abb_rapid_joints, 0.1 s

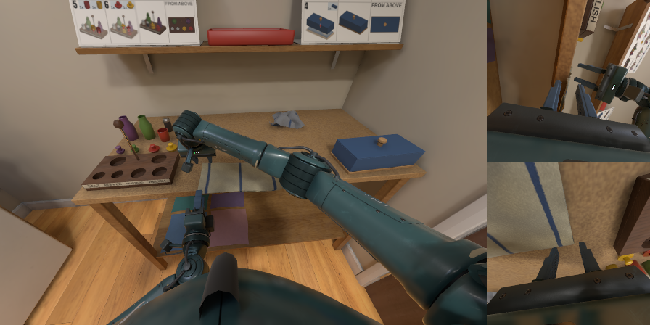R joints 72 -10 -69 58 -140 87 61, 585 96 83, 43 0 -90, 1 100 1, 39. L joints 1 24 -53 116 -70 -59 172, 445 101 42, 100 3 0, 0 -1 100, 29. Torso joints 300. Base. Head -6 41. Camera 113 -8 476, 75 -7 -66, -10 -100 0
T_ROB_R: MoveAbsJ [72.0,-9.7,-68.5,57.9,-140.3,87.4,60.6], vmax, fine, tool0;
T_ROB_R: g_MoveTo 39.4;
T_ROB_L: MoveAbsJ [1.3,24.5,-52.7,115.9,-70.4,-58.8,172.1], vmax, fine, tool0;
T_ROB_L: g_MoveTo 29.2;
Set_torso [300.0];
Set_base [0.0,0.0,0.0];
Set_head [-5.7,41.4];

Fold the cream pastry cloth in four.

T_ROB_R: MoveAbsJ [71.9,-10.1,-68.8,57.1,-140.4,86.8,60.7], vmax, fine, tool0;
T_ROB_L: MoveAbsJ [1.3,24.5,-52.7,115.9,-70.4,-58.8,172.2], vmax, fine, tool0;
Set_base [0.1,0.0,0.0];
Set_head [-5.5,41.4];
